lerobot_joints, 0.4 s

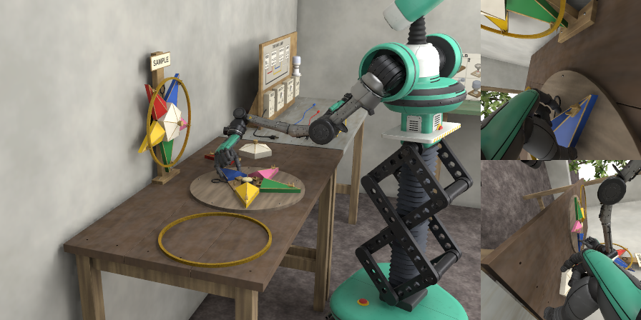R joints 38 56 -60 123 70 -39 -73, 410 -47 94, 61 22 -76, -35 94 -1, 45, tips 16 6 124, 15 88 126, 7 43 74, -10 40 66, -21 39 59. L joints 39 11 12 61 -43 -96 44, 486 496 32, -45 12 -88, -26 -97 0, 43, tips 14 -6 125, 15 -85 125, 6 -44 67, -10 -41 59, -22 -40 54. Torso joints 296. Base. Camera -756 1873 720, 62 -72 -33, -76 -65 0
{"right_j1.pos": 38.4, "right_j2.pos": 56.3, "right_j3.pos": -59.6, "right_j4.pos": 122.8, "right_j5.pos": 70.0, "right_j6.pos": -38.7, "right_j7.pos": -72.7, "right_grip.pos": 47, "right_thumb_x.pos": 15.5, "right_thumb_y.pos": 5.7, "right_thumb_z.pos": 124.4, "right_index_x.pos": 14.8, "right_index_y.pos": 87.8, "right_index_z.pos": 125.6, "right_middle_x.pos": 6.6, "right_middle_y.pos": 43.4, "right_middle_z.pos": 73.7, "right_ring_x.pos": -9.5, "right_ring_y.pos": 39.8, "right_ring_z.pos": 65.5, "right_little_x.pos": -21.4, "right_little_y.pos": 39.2, "right_little_z.pos": 59.4, "left_j1.pos": 39.0, "left_j2.pos": 11.3, "left_j3.pos": 11.8, "left_j4.pos": 60.9, "left_j5.pos": -43.0, "left_j6.pos": -95.8, "left_j7.pos": 44.3, "left_grip.pos": 45, "left_thumb_x.pos": 14.5, "left_thumb_y.pos": -6.3, "left_thumb_z.pos": 124.6, "left_index_x.pos": 14.9, "left_index_y.pos": -85.0, "left_index_z.pos": 125.3, "left_middle_x.pos": 6.3, "left_middle_y.pos": -43.9, "left_middle_z.pos": 67.1, "left_ring_x.pos": -10.2, "left_ring_y.pos": -41.2, "left_ring_z.pos": 58.9, "left_little_x.pos": -22.1, "left_little_y.pos": -40.5, "left_little_z.pos": 53.6, "t1.pos": 296.4, "forward.pos": 0.0, "left.pos": 0.0, "turn_left.pos": 0.0}

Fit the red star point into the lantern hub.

{"right_j1.pos": 38.4, "right_j2.pos": 56.3, "right_j3.pos": -59.6, "right_j4.pos": 122.8, "right_j5.pos": 70.0, "right_j6.pos": -38.7, "right_j7.pos": -72.7, "right_grip.pos": 46, "right_thumb_x.pos": 15.5, "right_thumb_y.pos": 5.8, "right_thumb_z.pos": 124.4, "right_index_x.pos": 14.8, "right_index_y.pos": 88.0, "right_index_z.pos": 125.6, "right_middle_x.pos": 6.6, "right_middle_y.pos": 43.4, "right_middle_z.pos": 73.8, "right_ring_x.pos": -9.5, "right_ring_y.pos": 39.8, "right_ring_z.pos": 65.6, "right_little_x.pos": -21.3, "right_little_y.pos": 39.3, "right_little_z.pos": 59.5, "left_j1.pos": 39.2, "left_j2.pos": 11.4, "left_j3.pos": 11.7, "left_j4.pos": 63.7, "left_j5.pos": -43.1, "left_j6.pos": -98.0, "left_j7.pos": 42.3, "left_grip.pos": 54, "left_thumb_x.pos": 14.5, "left_thumb_y.pos": -0.6, "left_thumb_z.pos": 124.5, "left_index_x.pos": 14.8, "left_index_y.pos": -92.4, "left_index_z.pos": 125.3, "left_middle_x.pos": 6.3, "left_middle_y.pos": -43.6, "left_middle_z.pos": 73.4, "left_ring_x.pos": -10.2, "left_ring_y.pos": -40.1, "left_ring_z.pos": 65.1, "left_little_x.pos": -20.9, "left_little_y.pos": -39.0, "left_little_z.pos": 59.2, "t1.pos": 296.4, "forward.pos": 0.0, "left.pos": 0.0, "turn_left.pos": 0.0}
